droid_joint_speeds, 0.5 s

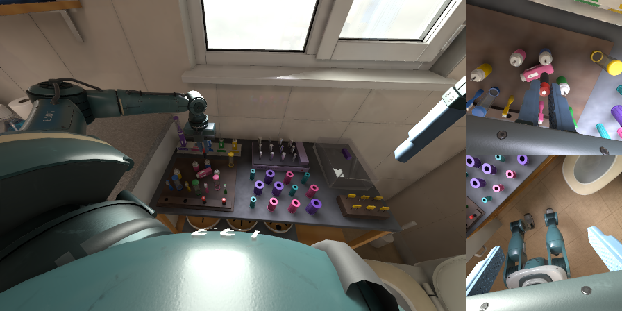R joints 133 39 -95 113 -51 98 -105, 328 -129 467, 0 0 -100, 0 -100 0, 110. L joints 82 71 -98 99 85 -75 56, 430 396 145, 0 0 -100, 47 -88 0, 13. Torso joints 444. Base. Head 32 47. Camera 97 42 604, 58 36 -73, 53 -85 0

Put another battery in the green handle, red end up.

[0.00, 0.00, 0.00, 0.00, 0.00, 0.00, 0.00, 0.00, -0.05, -0.71, 0.14, -1.25, 0.17, -0.08, -0.57, 0.91, 0.000, 0.000, 0.000, 0.000, 0.00, 0.00]
